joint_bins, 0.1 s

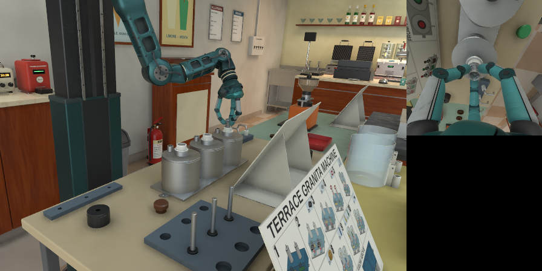R joints -64 15 93 -40 -99 -109, 316 324 974, 0 0 -100, -95 30 0, 18, tips 0 -17 152, 15 9 152, -15 9 152. Torso joints 839. Base. Camera 859 -640 1246, -54 79 -29, 82 58 5

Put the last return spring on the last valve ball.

128 128 126 128 129 129 6 128 128 128 128 128 128 128 128 128 128 128 128 128
